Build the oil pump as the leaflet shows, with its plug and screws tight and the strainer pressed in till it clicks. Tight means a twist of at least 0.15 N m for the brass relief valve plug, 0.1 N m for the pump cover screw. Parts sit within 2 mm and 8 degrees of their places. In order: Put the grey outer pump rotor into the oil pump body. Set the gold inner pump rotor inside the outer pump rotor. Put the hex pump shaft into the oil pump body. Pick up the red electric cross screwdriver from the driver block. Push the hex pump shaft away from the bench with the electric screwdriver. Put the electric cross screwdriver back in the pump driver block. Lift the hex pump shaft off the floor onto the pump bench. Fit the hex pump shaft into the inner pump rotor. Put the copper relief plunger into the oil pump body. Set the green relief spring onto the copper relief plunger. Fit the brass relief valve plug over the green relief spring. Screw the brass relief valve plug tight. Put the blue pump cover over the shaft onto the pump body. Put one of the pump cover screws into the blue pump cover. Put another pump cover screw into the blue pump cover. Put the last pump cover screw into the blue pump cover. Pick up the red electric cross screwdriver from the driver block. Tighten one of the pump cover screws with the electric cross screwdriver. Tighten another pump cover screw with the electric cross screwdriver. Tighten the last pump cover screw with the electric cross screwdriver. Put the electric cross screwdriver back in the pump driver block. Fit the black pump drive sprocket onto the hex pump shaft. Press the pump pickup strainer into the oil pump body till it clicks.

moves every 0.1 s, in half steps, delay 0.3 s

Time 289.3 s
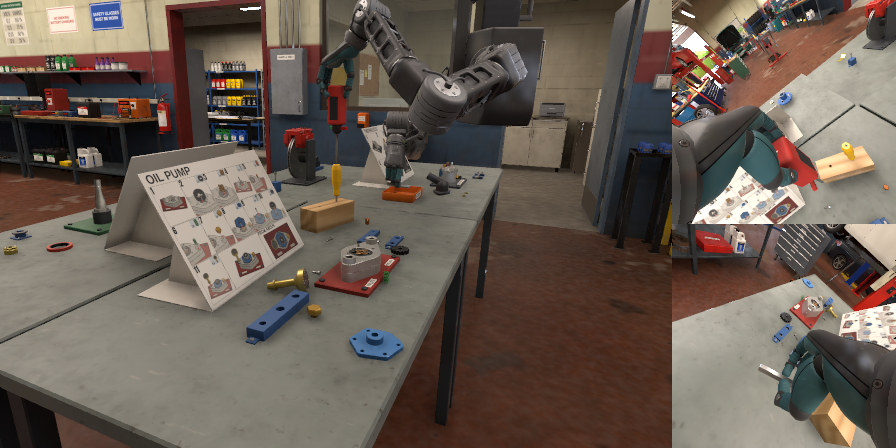C517 R553574600502599511481511402000t517536606i519556608m506545563r490543556e577547702 L502499569500600500588500452035t515479624i520428625m504428625r487436621e555504491

R524546456500480500500
R512542474500488500500
R504540490498494500500
R502540498
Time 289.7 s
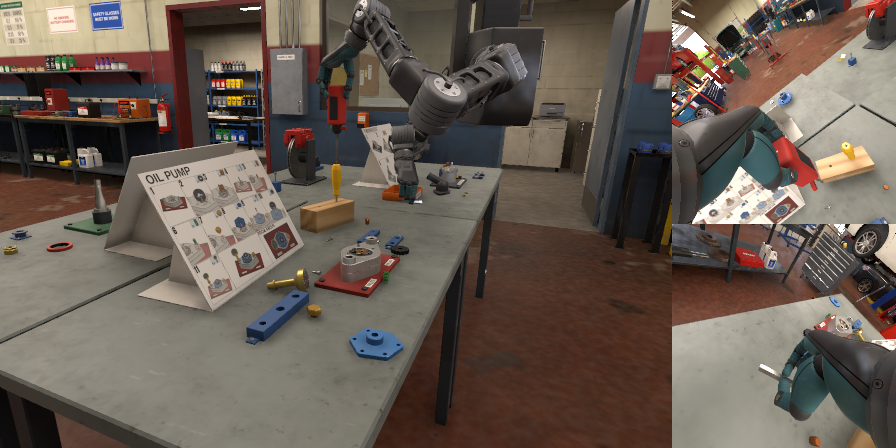C517 R561585586500599511504511401000t517536606i519556608m506545563r490543556e575550692 L502499569500600500588500452035t515479624i520428625m504428625r487436621e555504491

R502536500
R500530500 Lt502461485r501500500
R498522500
R498516500
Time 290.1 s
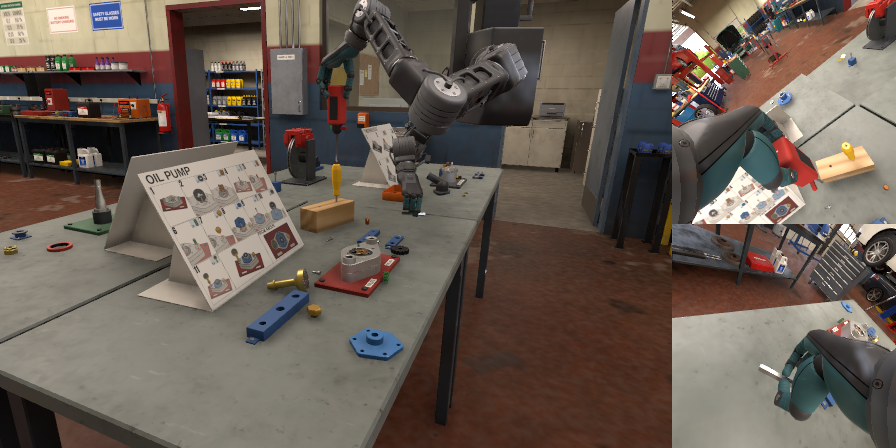C517 R563593583499599510510510401000t517536606i519556608m506545563r490543556e576551689 L502499569500600500588500452035t515479624i520428625m504428625r487436621e555504491

Rt500504498i501494496
R500502500
hold
hold
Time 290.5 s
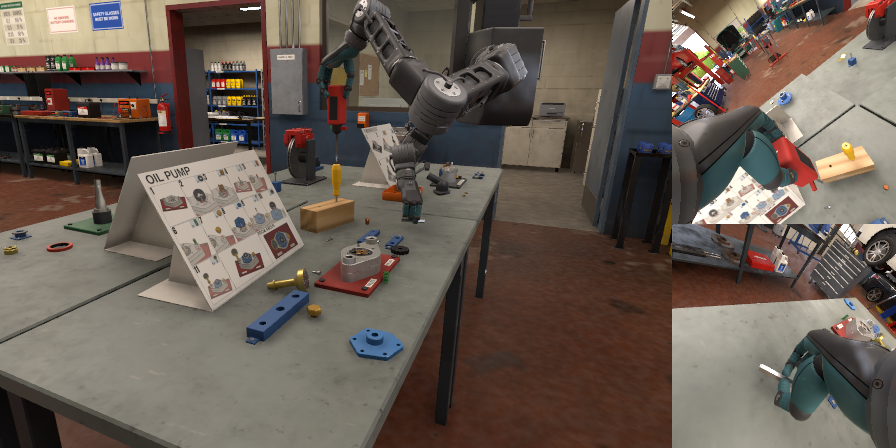C517 R563598583499599510510510401000t517536606i519556608m506545563r490543556e577552689 L502499569500600500588500452035t514479624i520429625m504428625r488435621e555504491

R498500500
R498504500
R498506500
R500506500
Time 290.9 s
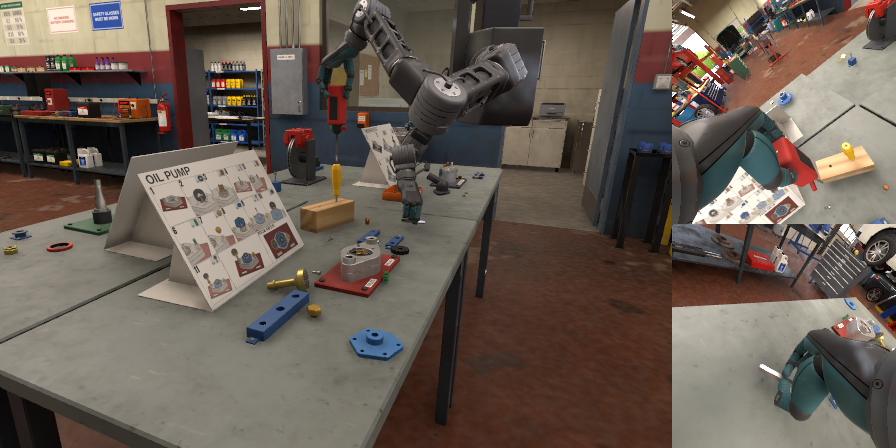C517 R563598583499599510510510401000t517535606i519556608m506545563r490543556e577552689 L502499569500600500588500452035t514479624i520429625m504428625r488435621e555504491

R500506500
R500506500
R500506500
R500506500
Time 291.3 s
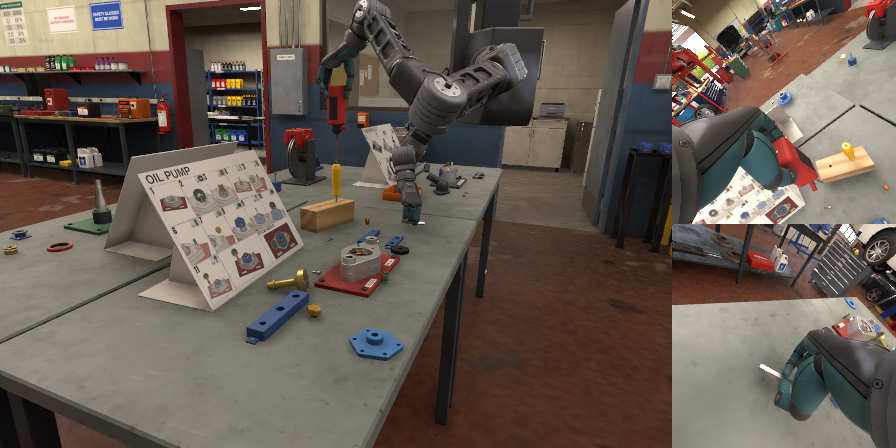C517 R563599583499599510510510401000t517535606i519556608m506545563r490543556e577552689 L502499569500600500588500452035t514479624i520429625m504428625r488435621e555504491

R500506500
R500506500
R500506500
R500506500
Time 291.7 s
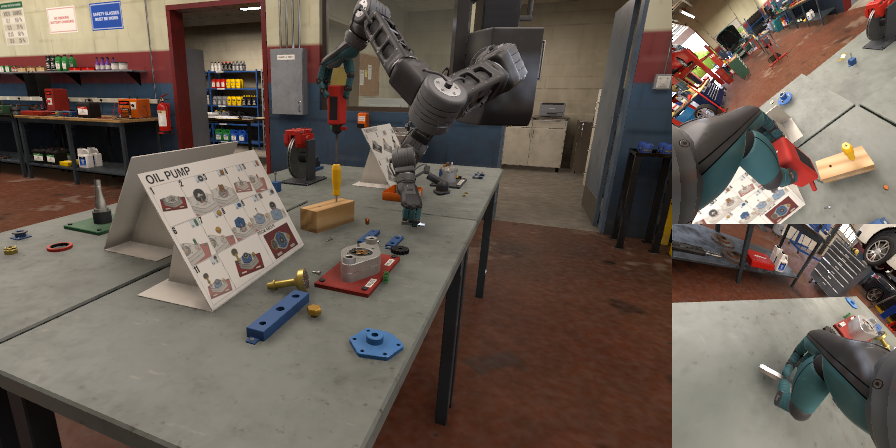C517 R563601583499599510510510401000t517535606i519556608m506545563r490543556e578552689 L502499569500600500588500452035t514479624i520429625m504428625r488435621e555504491

R500506500
R500506500
R500506500
R500506500
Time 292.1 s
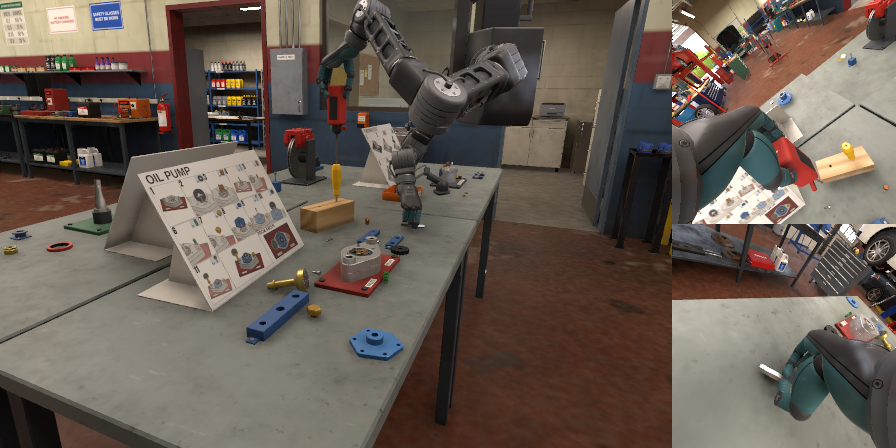C517 R563602583499599510510510401000t517535606i519556608m506545563r490543556e578552689 L502499569500600500588500452035t514479624i520429625m504428625r488435621e555504491

R500506500
R498506500
R498506498
R500500500
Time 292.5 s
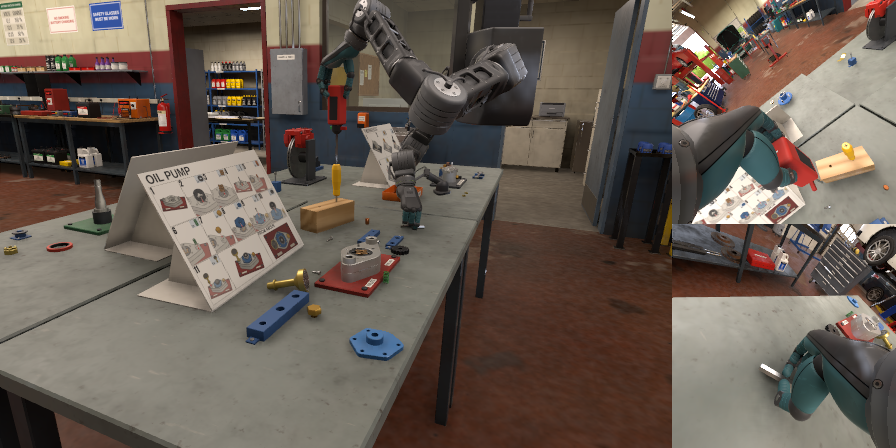C517 R563603583499599510510510401000t517535606i519555608m506545563r490543556e578552689 L502499569500600500588500452035t514479624i520429625m504428625r488435621e555504491

hold
hold
hold
hold
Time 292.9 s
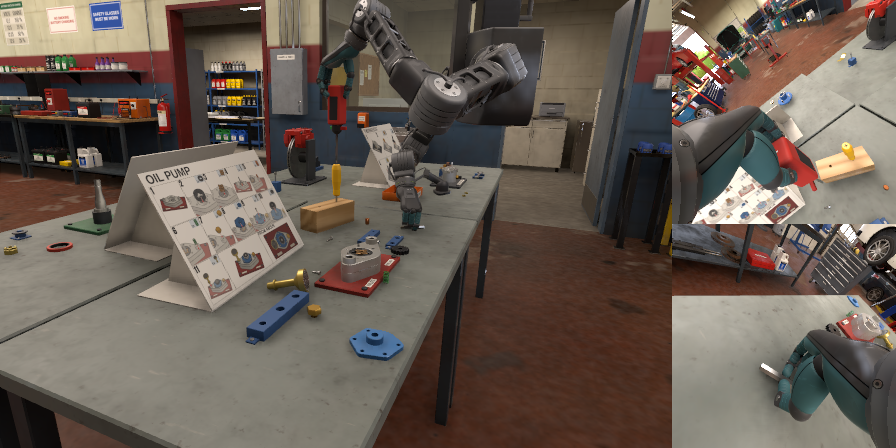C517 R563604583499599510510510401000t517535606i519555607m506545563r490543556e578553689 L502499569500600500588500452035t514479624i520429625m504428625r488435621e555504491

hold
Rt500504498i501496498
Rt500502499i500498499
Rt500499500i500501500
Rt500497501i500503500
Rt500495501i499505500
Rt500491499i499510500m500499504r500498504
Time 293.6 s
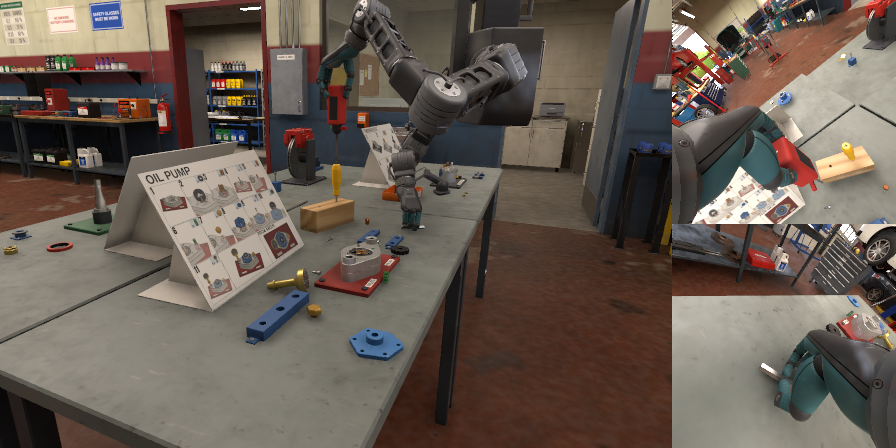C517 R563604583499599510510510401000t517535606i519555608m506545563r490543556e578553689 L502499569500600500588500452035t514479624i520429625m504428625r488435621e555504491

Rt500494501m500498507r500497506
Rt500498500m500499509r500498507
Ri499503500r500499506
R500488498m500501504r500500504
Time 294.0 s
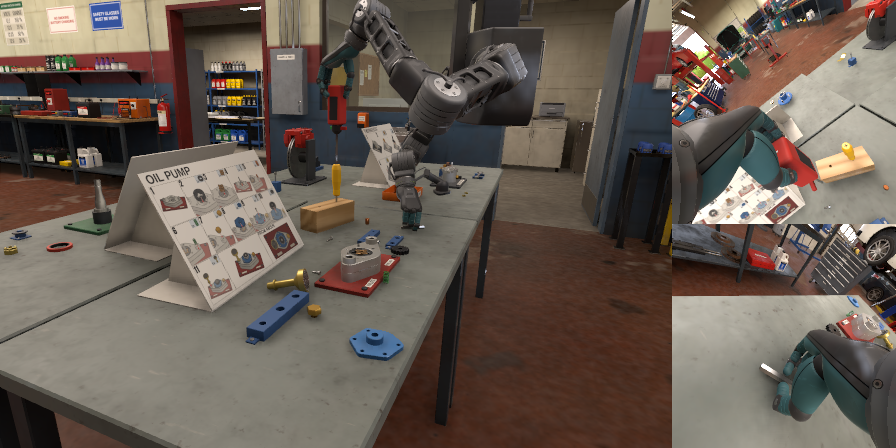C517 R563604583499599510510510401008t517529607i518561608m506544564r490543556e578553689 L502499569500600500588500452035t514479624i520429625m504428625r488435621e555504491

R500472500i499502501m500500502r500500503
R498454500i500500501m500500502
R498442502i500499500
R494434504502502500500
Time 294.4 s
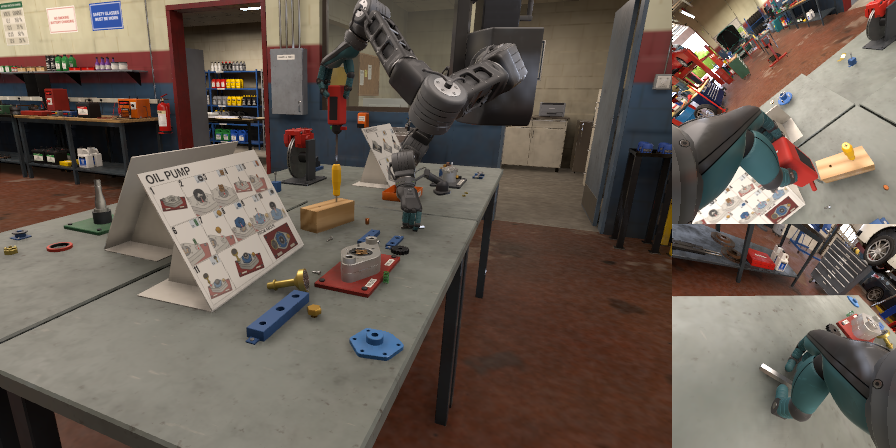C517 R563603583499599510510510401013t517527607i517567607m506543572r490540564e578553689 L502499569500600500588500452035t514479624i520429625m504428625r488435621e555504491

R490430512500506500500
R476436536500518500500
R460444564498530500500
R448448586498538500500
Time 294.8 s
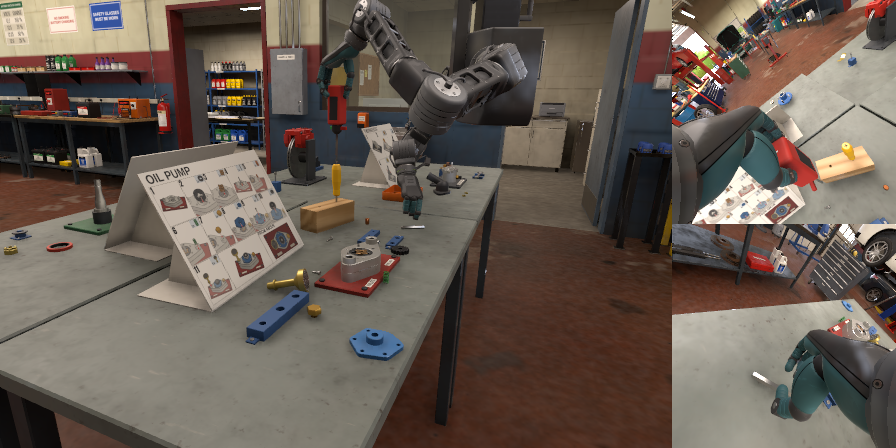C517 R562592583499599510510510401013t517527607i517567608m506543574r490541566e576551689 L502499569500600500588500452035t514479624i520429625m504428625r488435621e555504491

R442450594496542500500
R440450594498544500500
R440452594498544500500
R440452594498544502500
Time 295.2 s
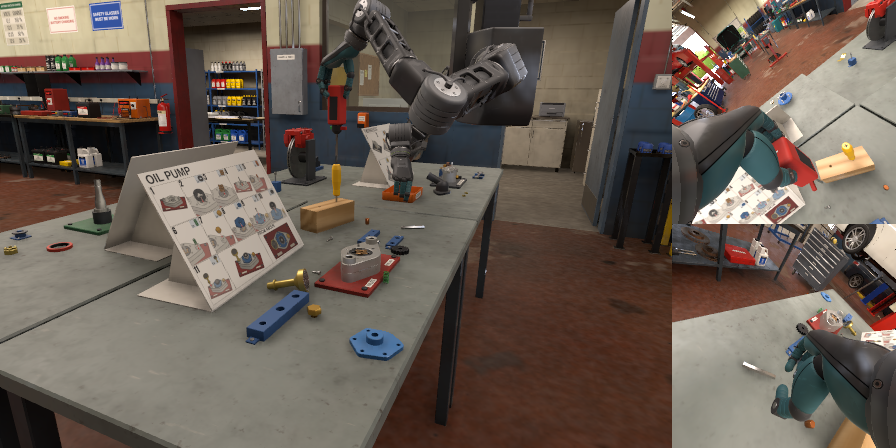C517 R555580594501600509492509401013t517527607i517567608m506543574r490541566e576548699 L502499569500600500588500452035t514479624i520429625m504428625r488435621e555504491

R440452594498544502500
R442450594498544502500
R442450594498544502500
R440452594498546502500 L496504504500502500500
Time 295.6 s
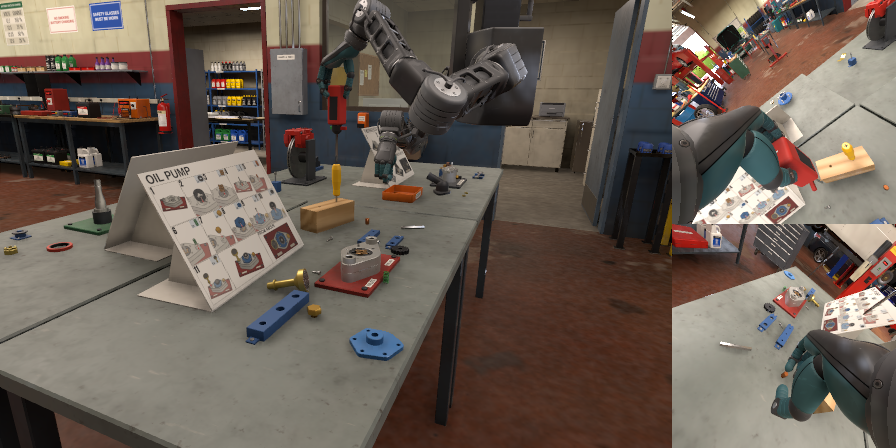C517 R543570613503600506462506408013t517527607i517567608m506543574r490541566e581543714 L502499569500600500588500452035t514479624i520429625m504428625r488435621e555504491

R440452594498546502500 L490512512500506500500
R444450594498544502500 L484520520500510500500
R448450594498542504500 L478526526500512500500
R454448594500540504500 L476532532500514502500
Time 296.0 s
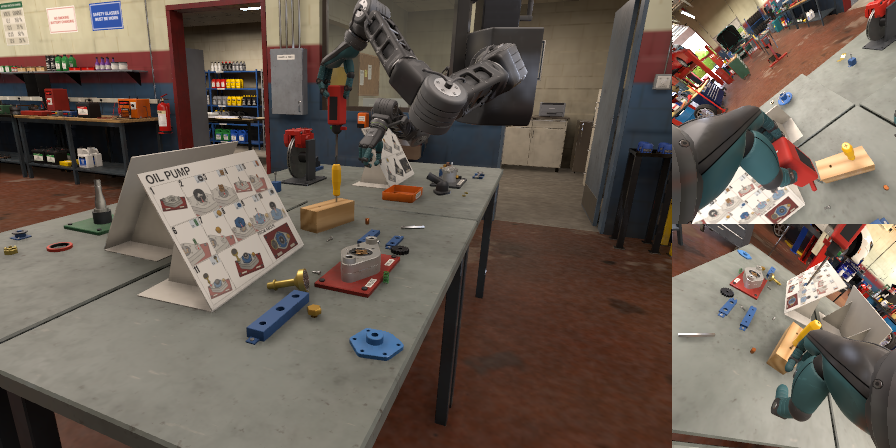C517 R531560632503600503435504424013t517527607i517567608m506543574r490541566e586536726 L501499570500600500588500452035t514479624i520429625m504428625r488435621e555504491

R460446596500536502500 L474534532500514502500
R468444596500534502500 L474536534500514502500
R476444598500532502500 L472534532500514500500
R486440598500530502500 L476536530500514500500
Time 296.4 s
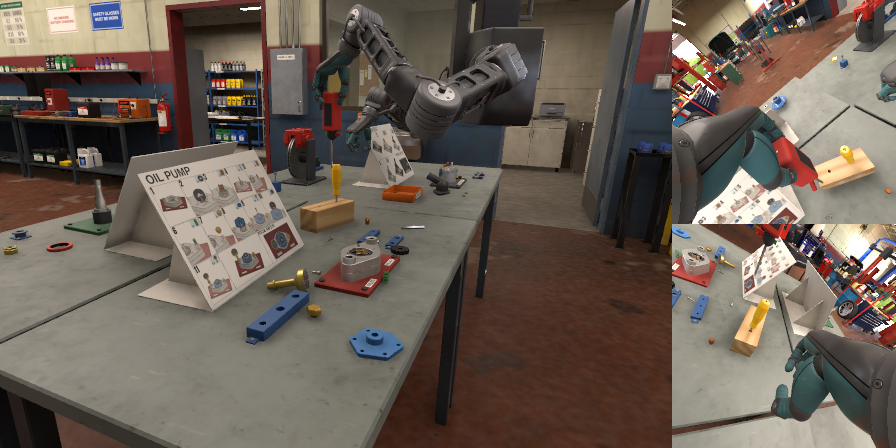C517 R521550651501600501416502446013t517527607i517567608m506543574r490541566e590529735 L497504574500600500583500445035t514479624i520429625m504428625r488435621e553507494

R494438600500526500500 L478534526502512500500
R500438602500524500500 L484536522500510500500
R504436602500524500500 L488534516500508502500
R504438598500522500500 L492532508
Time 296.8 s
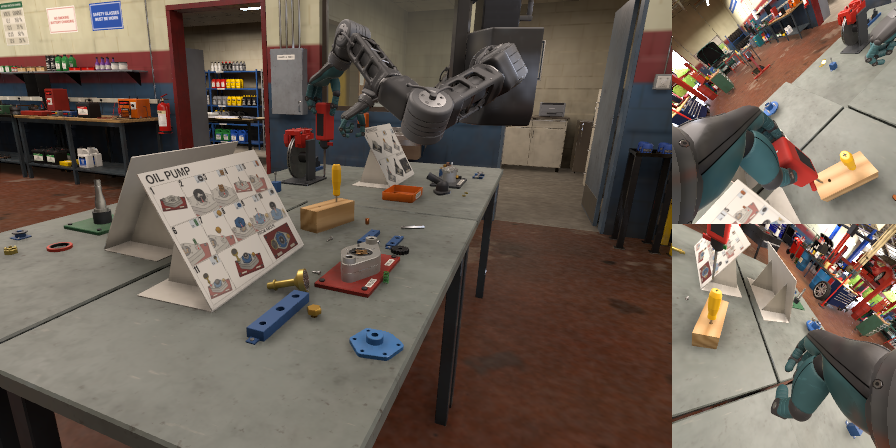C517 R516538671500600500406500467013t517527607i517567608m506543574r490541566e596518743 L492512581499600500578500437035t514479624i520429625m504428625r488435621e551510499

R504440590500520500500e550438520 L496532504
R504440590502518500500e536492504 L498532500
R506438594500520500500 L500534500
R506438596500522500500 L500532498500500500500
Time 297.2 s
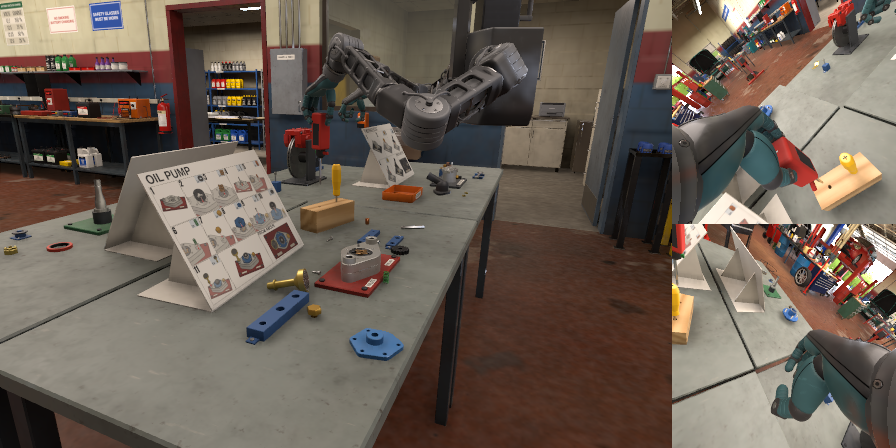C517 R516526691500600500401500483013t517527607i517567608m506543574r490541566e608500752 L490519584499600500574501433035t514479624i520429625m504428625r488435621e551513500

R506444590500520500500 L500530500
R504454574502516500500 L500524500
R502466552502512500500 L500518500
R500478532 L500510500
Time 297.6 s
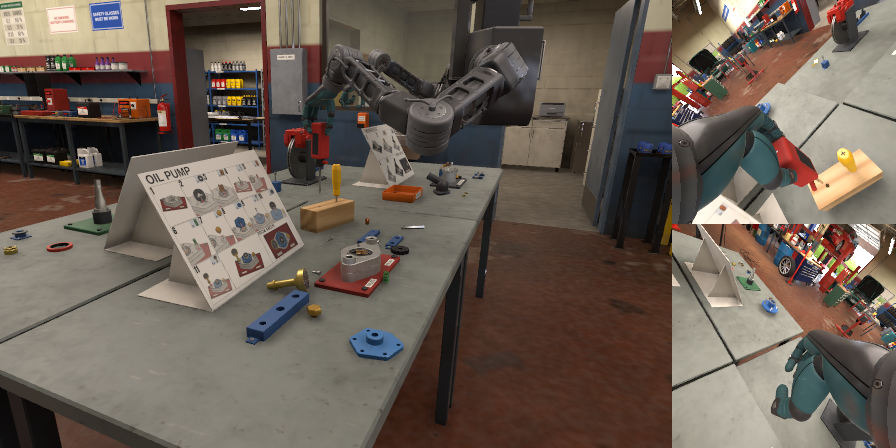C517 R517515707500600499400500495013t517527607i517567608m506543574r490541566e613503752 L489525585499600501574501433035t514479624i520429625m504428625r488435621e554516500

hold
hold
hold
R500500500
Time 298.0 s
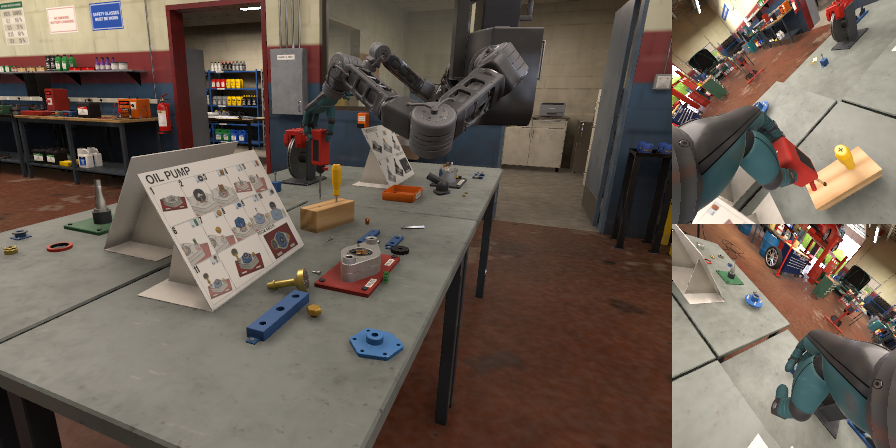C517 R518507720500600500400500505013t517527607i517567608m506543574r490541566e614504752 L490530585499600501574501433035t514479624i520429625m504428625r488435621e555518499

L498502500
L498506500
L498510500
L498508502
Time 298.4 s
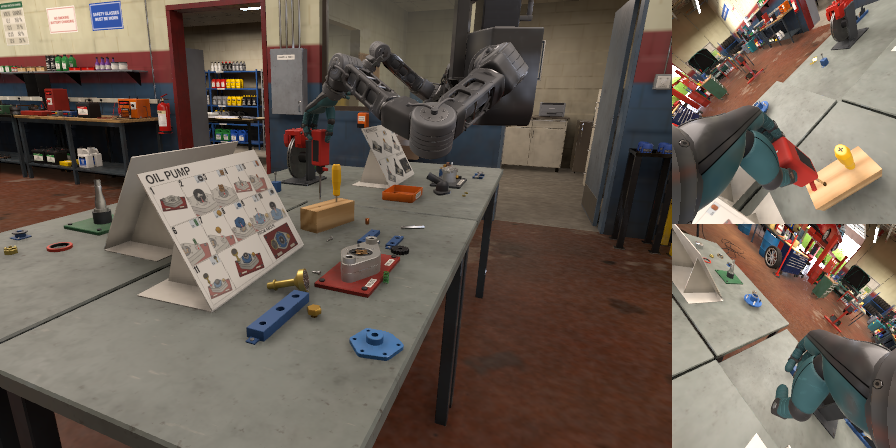C517 R518506722500600500400500505013t517527607i517567608m506543574r490541566e614504752 L490530585499600501574501433035t514479624i520429625m504428625r488435621e555518499

L498508502
L498508502
L498508500498500498500
L498508500
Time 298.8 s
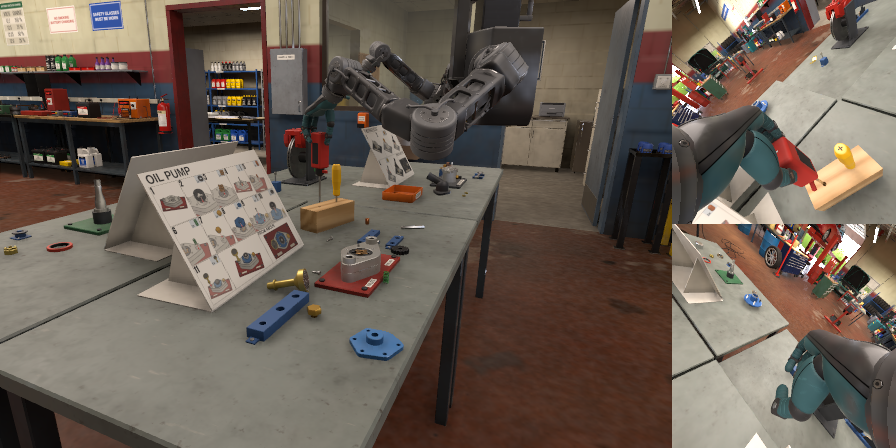C517 R518506722500600500400500505013t517527607i517567608m506543574r490541566e614504752 L489533585499600501574501433035t514479624i520429625m504428625r488435621e555518499

L498508500500500500500
L498510500
L500510500
L500508500
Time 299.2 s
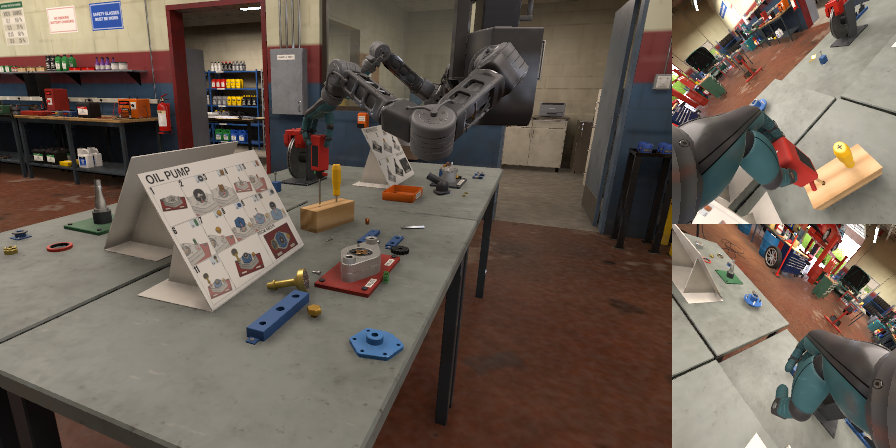C517 R518506722500600500400500505013t517527607i517567608m506543574r490541566e614504752 L489535585500600500574500433035t514479624i520429625m504428625r488435621e555519500

L500504500
hold
hold
L500508500
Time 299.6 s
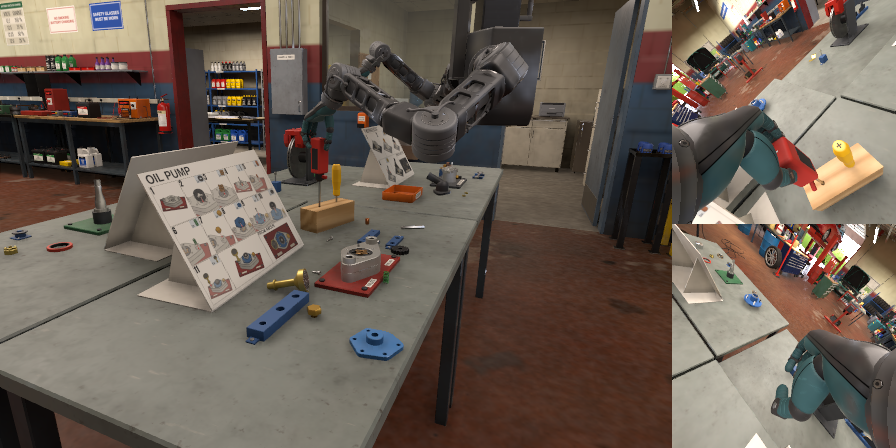C517 R518506722500600500400500505013t517527607i517567608m506543574r490541566e614504752 L489537585500600500574501433035t514479624i520429625m504428625r488435621e556520499

L500518500
L500532500
L498538500
L498542500
L500536500
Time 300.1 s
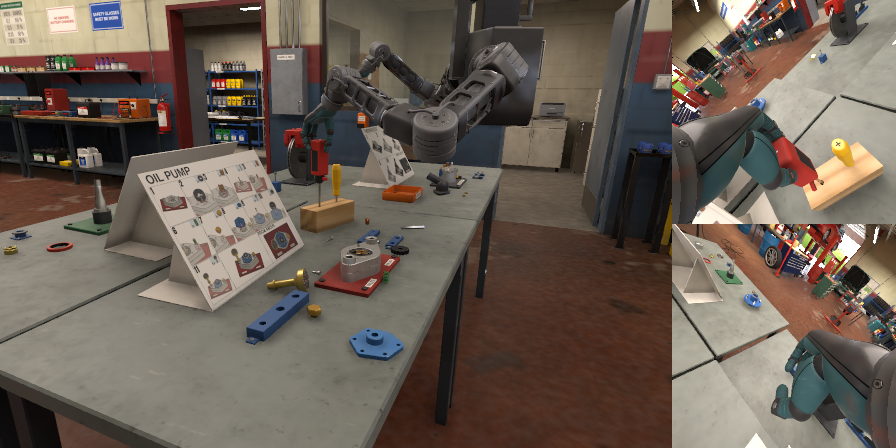C517 R518506722500600500400500505013t517527607i517567608m506543574r490541566e614504752 L489539585500600500574500433035t514479624i520429625m504428625r488435621e557521499

L500530500
L500524500
L500516500
L500510500
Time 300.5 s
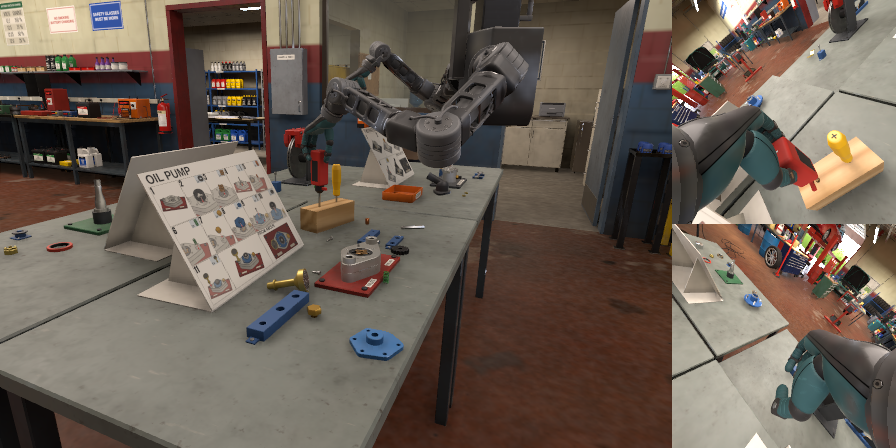C517 R518506722500600500400500505013t517527607i517567608m506543574r490541566e614504752 L489547585500600500574500433035t514479624i520429625m504428625r488435621e559523499

L498504500
L498502500
hold
hold
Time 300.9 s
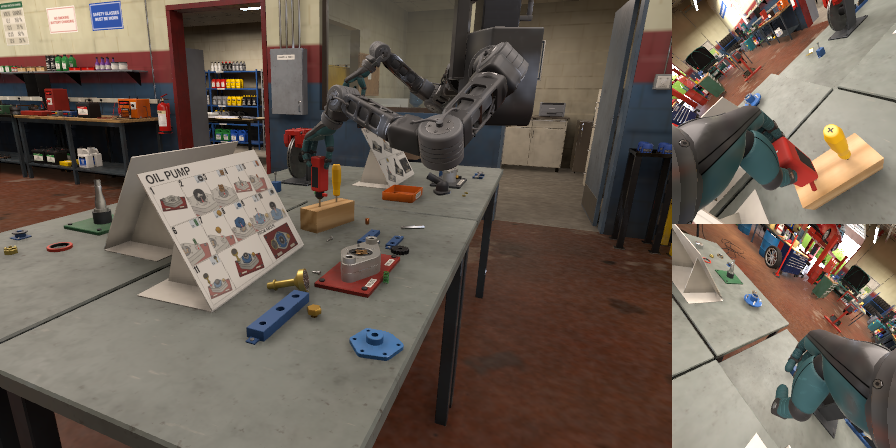C517 R518506722500600500400500505013t517527607i517567608m506543574r490541566e614504752 L489551585500600500574500433035t514479624i520429625m504428625r488435621e561524499

hold
L500498500t502479495i501513497m500508497r500501500
Lt501500500i500501500m500501500r500501500
Lt500502500i500498500m500498500r500498500
Lt500503500i499496500m500496500r500495500
Lt500510499i499489500m500490500r500486500
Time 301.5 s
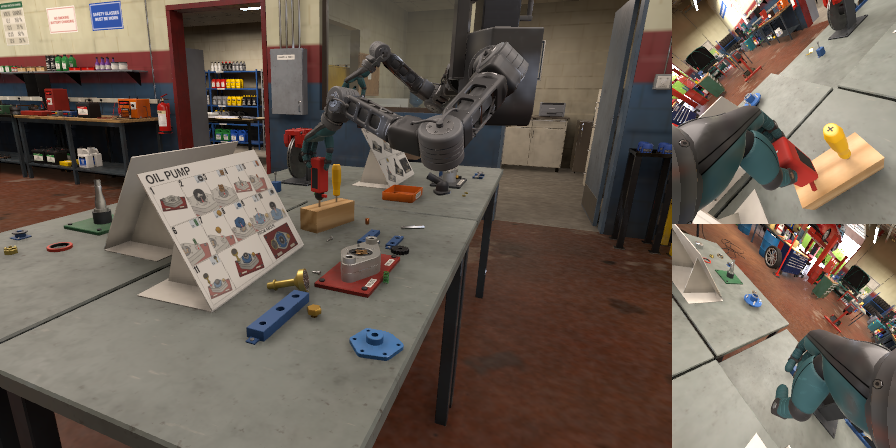C517 R518506722500600500400500505013t517527607i517567608m506543574r490541566e614504752 L489552585500600500574501433036t515479624i521428625m504428625r487436622e561525499

L500500500t500512499i500487499m500487499r500478499
Lt500508500i501493500m500493500r500486500
Lt500501500
L500490500m500502500
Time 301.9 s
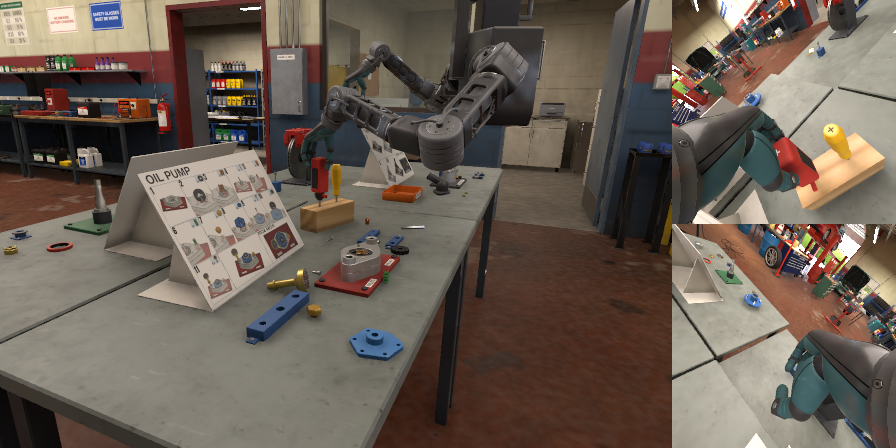C517 R518506722500600500400500505013t517527607i517567608m506543574r490541566e614504752 L489551585499600500574501433046t515484624i520423626m504423626r487430622e561524499

L500470500i500501500
L500442500
L500418500
L500408500
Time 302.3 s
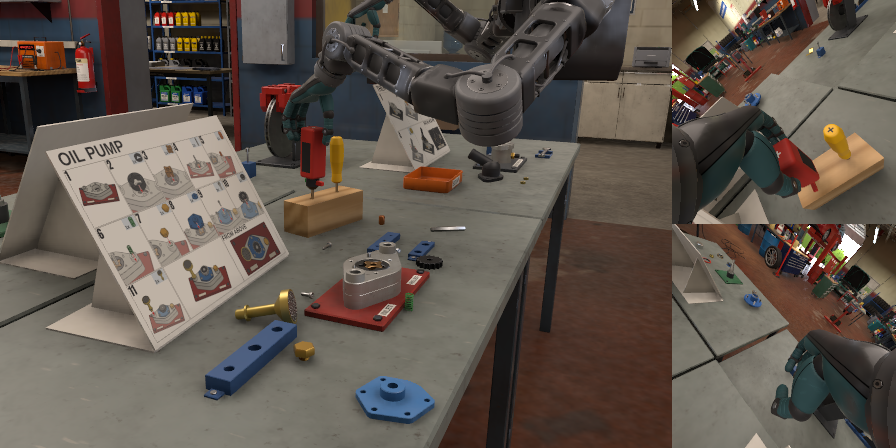C517 R518506722500600500400500505013t517527607i517567608m506543574r490541566e614504752 L489550585499600500574501433059t515491624i521416625m504416625r487416622e561524499

L500412500
L500428500
L500446500
L500468500
